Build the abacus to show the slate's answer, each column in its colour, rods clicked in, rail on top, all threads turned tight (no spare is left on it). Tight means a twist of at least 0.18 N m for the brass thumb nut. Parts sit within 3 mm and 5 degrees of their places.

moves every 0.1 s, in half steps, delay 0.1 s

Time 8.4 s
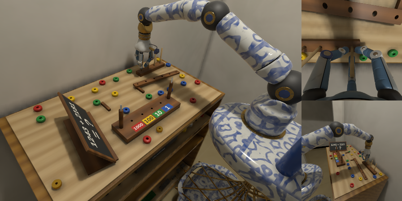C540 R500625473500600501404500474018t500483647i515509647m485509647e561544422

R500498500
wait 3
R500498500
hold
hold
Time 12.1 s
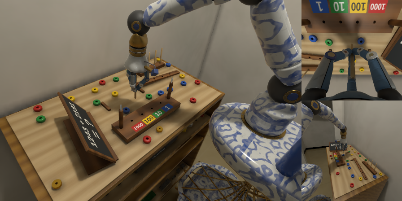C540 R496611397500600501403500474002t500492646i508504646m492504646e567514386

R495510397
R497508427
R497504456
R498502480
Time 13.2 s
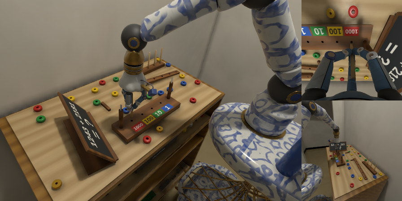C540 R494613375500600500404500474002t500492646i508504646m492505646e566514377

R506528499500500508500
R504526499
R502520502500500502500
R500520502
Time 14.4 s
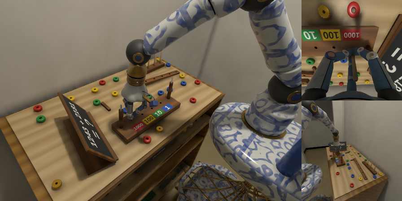C540 R495623375495600500404496474001t500494644i508504646m491504646e564515377

hold
R500514500
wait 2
R500502500
R500494500
R500494500
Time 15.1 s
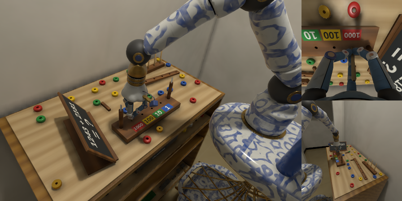C540 R495623375495600500404496474001t500493644i508504646m491504646e564515377

R500494500
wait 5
R500494500t500509495i486492491m514493491
R500486500t500501500i499500500m501500500
R500456500t500499500i501500500m499500500
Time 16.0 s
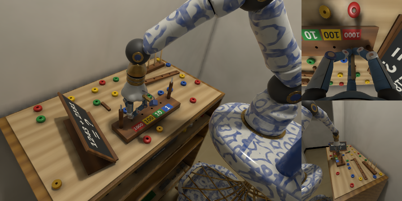C540 R495623375496600500404496474002t500493645i508504647m491504646e564515377

R500424500t500499499i501501499m499501499
R501406504t500499499i501501499m499501499
R499404515t500498499i501501499m498502499
R504414538t500490500i508505499m493505500
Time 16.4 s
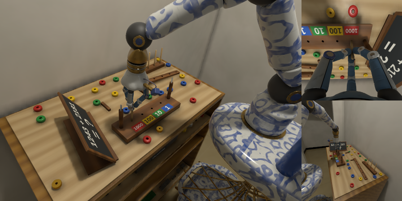C540 R495609376495600500404496474007t500490645i511505647m489505646e570511377

R507428564t500487502i511507500m490507501
R510446588i509506501
R514460605t500494501
R517476617
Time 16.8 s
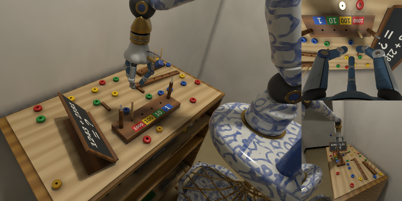C540 R497591391496600500404496474030t500478647i521511647m480511647e576507383

R516486625502500498500e497508533
R517500629
R517510631
R518516635
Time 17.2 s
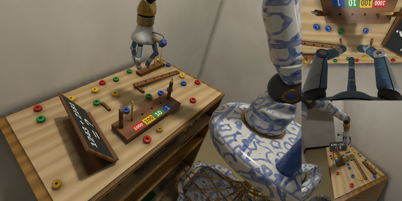C540 R500589415497600500404497473033t500476647i521512647m479512647e576508389

R518522635
R517526631502500498500
R517528631
R517530627
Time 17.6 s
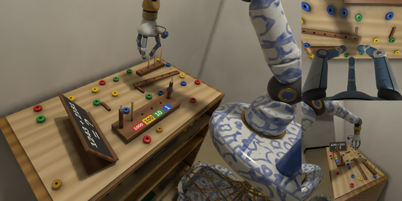C540 R505594448499600500404499473033t500476647i521512647m479512647e571519406

R517530621
R516528607502500500500
R513524591
R508518568
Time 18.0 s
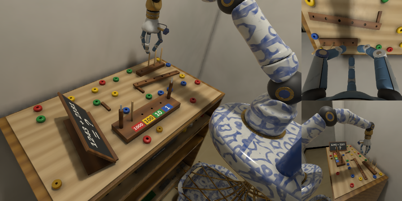C540 R508600474499600500404500473033t500476647i521512647m479512647e568533421

R505510544
R502504520
hold
hold
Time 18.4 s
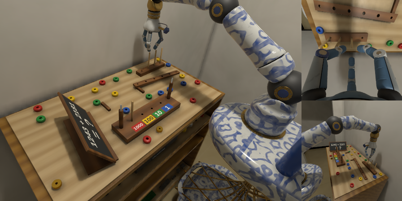C540 R509602482499600501404499473033t500476647i521512647m479512647e567538424

hold
hold
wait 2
R500510500t500505500i495497500m505497500
R500526500
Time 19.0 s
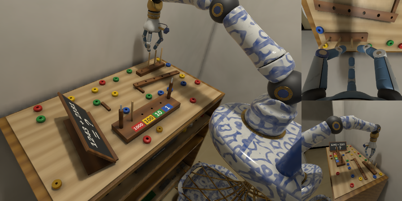C540 R509602482499600501404499473033t500476647i521512647m479512647e567537424

R500548500500502498500t500505500i494497500m505497500
R500566498t500502499i496498498m504498498
R500572500500500500500t500509496i488493494m512493494
R500568500t500502499i496498498m504498498
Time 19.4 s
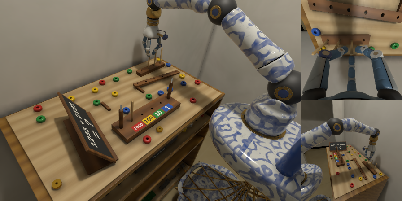C540 R509614482500600501403500474019t500482646i515508646m485508646e566541425

R500552500t500507497i490494495m510495495
R500532500t500512495i485492491m515492491
R502516500t500513494i485491490m515491490
R502508500t500495503i510506505m491505505
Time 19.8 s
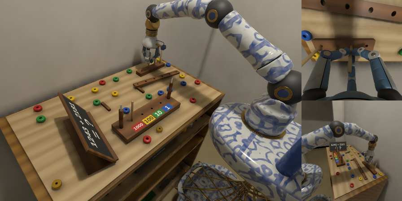C540 R509623482500600501403500474002t500488644i506504642m494504642e565543426

Rt500493504i512507506m488506506
Rt500493504i513507506m487506506
Rt500497501i504502502m495502502
Rt500501500i499499500m501500500
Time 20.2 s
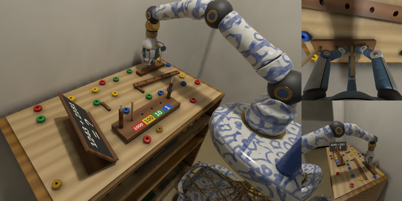C540 R509625482500600501403500474021t500482647i516510647m484509647e565543426

Rt500507499i496497499m505498499
Rt500508499i493496499m507496499
Ri493496499m507496499
Rt500503500
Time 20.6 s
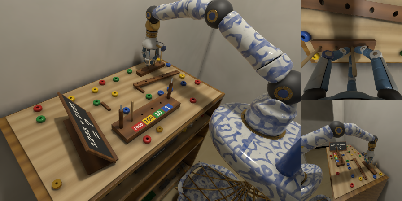C540 R509624482500600501403500474014t500487647i514508647m486508647e565543426

hold
Ri498499500m502499500
Rt500501500i497498500m504498500
Rt500502499i495498499m505497499
Rm506497498
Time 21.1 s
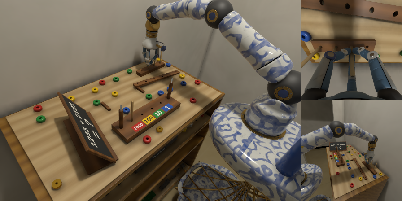C540 R509624482500600501403500474006t500489647i510505647m491505648e565543426

Rt500503499i494498498m506497497
Ri494498496m506498496
hold
hold
R500488500t500502499i498499499m502499499
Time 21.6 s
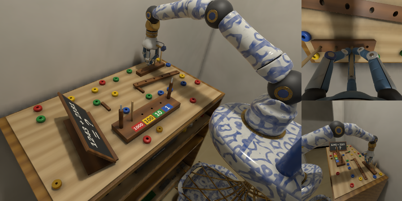C540 R509624482500600501403500474004t500490647i509505647m491505647e565543426

R500472500t500509496i489494494m511493494
R500446500t500517491i479488486m521488486
R499426494t500521487i473485479m527485479
R497426466
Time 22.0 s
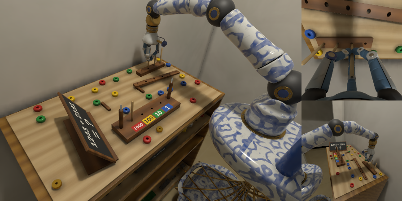C540 R509616482500600501403500474002t500492646i508504646m492504647e566541425

R496442433
R496458405m527485479
R494472385
R493486371
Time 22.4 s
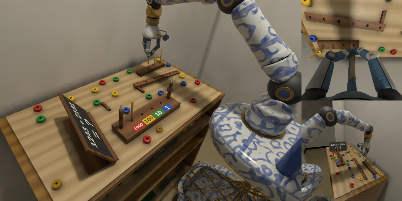C540 R508604462499600501403500474001t500492646i508504646m492505647e570523412

R494498364
R494506364
R494512364
R494516366i473487480e505472438
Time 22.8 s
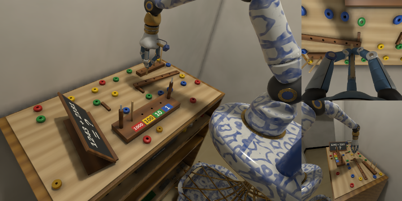C540 R507605436499600502403500474001t500492646i508504646m492505647e573514401

R494520364
R494522366
R495524370
R495524380
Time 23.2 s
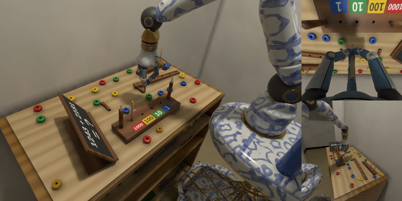C540 R505610406499600501403500474001t500493646i508504646m492505647e574509388

R495522397
R497516427
R499508455
R500504480t500518488i473488479m528486478
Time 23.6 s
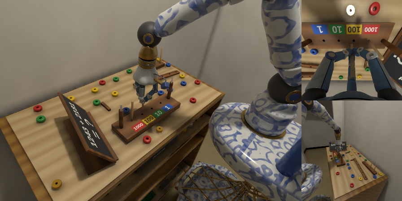C540 R504614387499600501403500474001t500493646i508504646m492505647e572509380

hold
R500500500
hold
hold
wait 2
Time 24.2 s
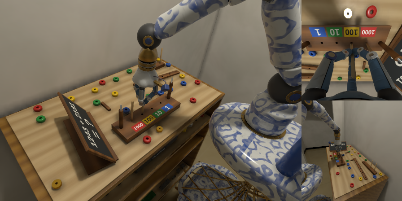C540 R504614385499600501403499474001t500493646i508504646m492505647e572509379

R502508502499500506500
R504516501500500510500
R504516501
R500516500t500517489i472488479
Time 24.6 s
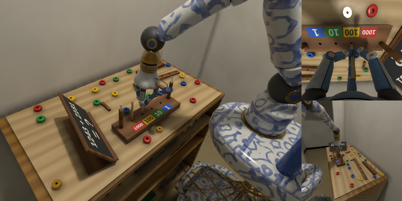C540 R505617385495600501404495474001t500493646i508504646m492505647e573508379

R500520500500500502500
R500522500
R500520500
R500520500
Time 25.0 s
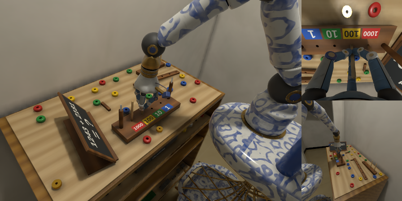C540 R505622385494600501404494474001t500493646i508505646m492505647e571510379

R500518500
R502520500
hold
Rt500519489i475485481m526485480
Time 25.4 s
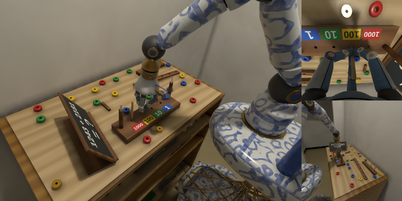C540 R505623385493600501404494474001t500493645i507505646m492505646e571510379

hold
hold
R500516500
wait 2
R500504500
R500492500
R500492500
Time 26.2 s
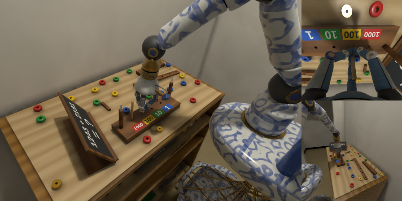C540 R505623385493600501404494474001t500493645i508503646m492504646e571510379

hold
hold
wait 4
R500492500t500510494i486493491m515492491
R500486500t500501500i499500500m501500500
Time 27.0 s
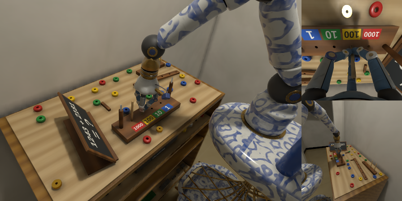C540 R505622385494600501404494474001t500493646i508503646m491504647e571510379

R500454500t500499500i501500500m499500500
R500420502t500499499i501501499m499501499
R500402508t500499499i501501499m499501499
R500396518500500498500t500498499i501502499m498501499
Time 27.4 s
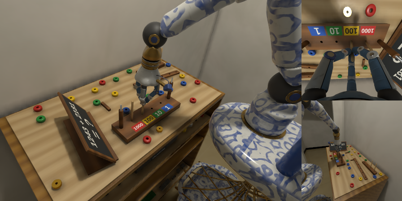C540 R505608386493600501404494474007t500490646i512504647m490505647e578505379

R504402550t500491500i506505499m493504500
R511418583t500486501i510508500m490506500
R514448614499500496500
R515478630
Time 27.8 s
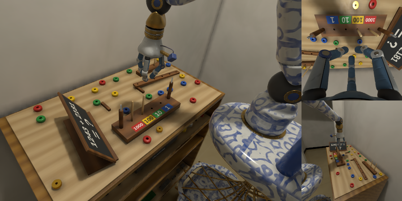C540 R507590402495600500404495474028t500477647i519510646m481510646e584503383

R516502636
R518514635502500498500m499501500
R518520635
R516524636502500498500
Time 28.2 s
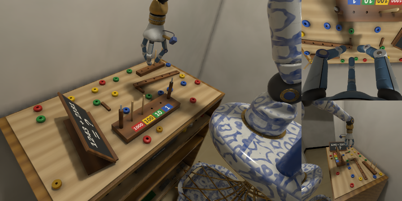C540 R510592432497600500404497474033t500476647i521512646m479512647e580507394

R516524636
R518524633e472546561
R518524633502500500500
R516524632
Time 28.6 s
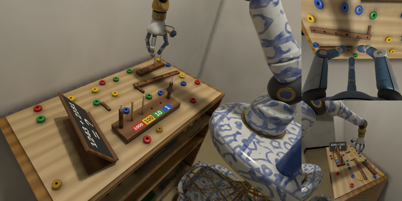C540 R514596458498600500404498474033t500476647i522512646m479512647e575514405

R516524632502500498500
R516524623
R511520592
R508512558
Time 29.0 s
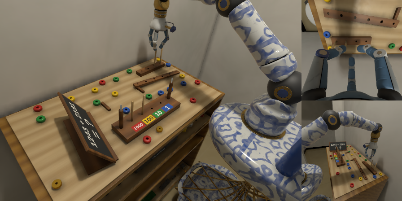C540 R518601485500600500404500474033t500476647i522512646m479512647e571531423

R502504528
hold
hold
R500498498502500500500
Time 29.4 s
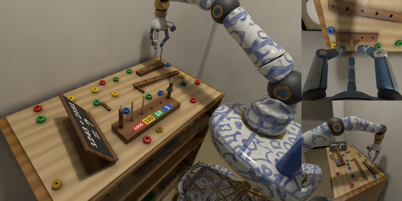C540 R518602490499600501404500474033t500476647i522512646m479512647e570539428

hold
hold
hold
R500512500t500505500i496498500m504498500
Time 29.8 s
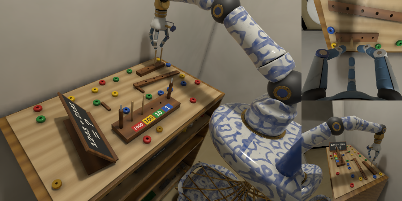C540 R518602490500600501404500474033t500476647i522512646m479512647e570538428

R500526502
R500546502t500505500i496498500m504498500
R500564500t500504500i496498500m504498500
R500572500t500505498i494497497m506496497
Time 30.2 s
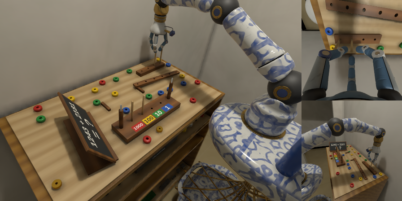C540 R518612491500600501404500474022t500482647i517510647m483510647e569540428

R502570500502500500500t500501500i499499500m502499500
R502554500t500505498i495497498m506497498
R500532500t500511495i488493493m512493493
R500514500t500501500i499500500m501500500
